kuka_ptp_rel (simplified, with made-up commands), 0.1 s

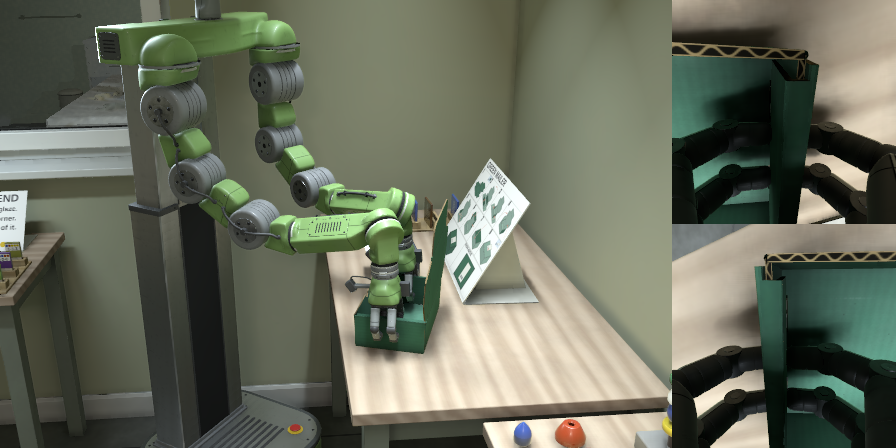R joints -9 16 27 58 39 -119 -57, 587 -120 808, 8 -1 -100, -28 96 -3, 5, tips 18 -13 129, 18 8 127, -18 7 129, -18 -14 128. L joints -16 0 43 57 35 -124 -15, 520 108 797, 4 14 -99, -29 95 13, 6, tips 18 7 126, 18 -15 126, -18 -16 126, -18 5 130. Torso joints 710. Base. Camera 1237 -1398 1599, -49 80 -34, 86 52 -2

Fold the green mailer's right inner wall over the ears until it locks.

R: PTP_REL {A1 0.02, A2 0.43, A3 -0.40, A4 -0.45, A5 -0.26, A6 0.50, A7 -0.28}
R: GRIP(0.0)
L: PTP_REL {A1 0.05, A2 0.46, A3 -0.46, A4 -0.40, A5 -0.26, A6 0.50, A7 -0.29}
L: GRIP(0.0)
